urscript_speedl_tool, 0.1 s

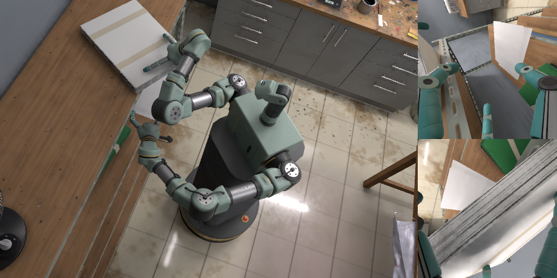R -11 1223 927, -52 83 19, -78 -56 29, 142, tips 0 -109 127, 98 54 127, -98 54 127. L -59 1339 724, -8 40 91, 24 90 -38, 111, tips 0 63 147, 55 -32 147, -56 -32 147. Camera 2428, 13 89 43, 99 -15 0

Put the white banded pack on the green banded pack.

speedl(in_tool([-0.004, 0.050, -0.080, 0.00, 0.00, 0.00]), a=5) # right
rq_move(0) # right
set_thumb([0.000, 0.000, 0.000]) # right
set_index([0.000, 0.000, 0.000]) # right
set_middle([0.000, 0.000, 0.000]) # right
speedl(in_tool([-0.002, 0.002, -0.006, 0.00, 0.00, 0.00]), a=5) # left
rq_move(56) # left
set_thumb([0.000, 0.000, 0.000]) # left
set_index([0.000, 0.000, 0.000]) # left
set_middle([0.000, 0.000, 0.000]) # left
